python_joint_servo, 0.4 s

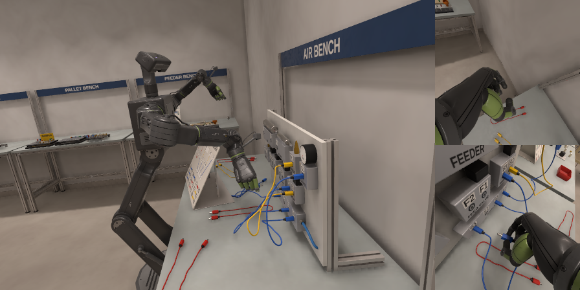R joints 86 71 -106 113 51 -79 142, 455 -396 115, 27 22 -94, 10 -98 -20, 2, tips 18 34 106, 18 58 108, 6 45 64, -10 43 57, -22 41 52. L joints 109 93 -74 120 -102 95 -61, 407 442 411, 56 -40 -73, -21 -92 34, 14, tips 17 -27 106, 18 -67 108, 6 -43 74, -9 -41 66, -22 -39 60. Torso joints 461. Base. Camera 331 -1334 554, -1 97 -25, 99 -2 -11
right.servo_j([1.504, 1.242, -1.848, 1.968, 0.890, -1.387, 2.482])
right.gripper.move(0.002)
right.move_thumb(0.018, 0.034, 0.106)
right.move_index(0.018, 0.058, 0.108)
right.move_middle(0.006, 0.045, 0.064)
right.move_ring(-0.010, 0.043, 0.057)
right.move_little(-0.022, 0.041, 0.052)
left.servo_j([1.909, 1.623, -1.295, 2.089, -1.779, 1.655, -1.065])
left.gripper.move(0.014)
left.move_thumb(0.017, -0.027, 0.106)
left.move_index(0.018, -0.067, 0.108)
left.move_middle(0.006, -0.043, 0.074)
left.move_ring(-0.009, -0.041, 0.066)
left.move_little(-0.022, -0.039, 0.060)
torso.move(0.461)
base.move(0.000, 0.000, 0.000)

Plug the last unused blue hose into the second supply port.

right.servo_j([1.338, 1.151, -1.881, 1.768, 0.568, -1.264, 2.768])
right.gripper.move(0.000)
right.move_thumb(0.019, 0.040, 0.103)
right.move_index(0.019, 0.051, 0.105)
right.move_middle(0.006, 0.045, 0.063)
right.move_ring(-0.011, 0.043, 0.057)
right.move_little(-0.021, 0.041, 0.052)
left.gripper.move(0.013)
left.move_thumb(0.018, -0.027, 0.107)
left.move_little(-0.021, -0.039, 0.060)
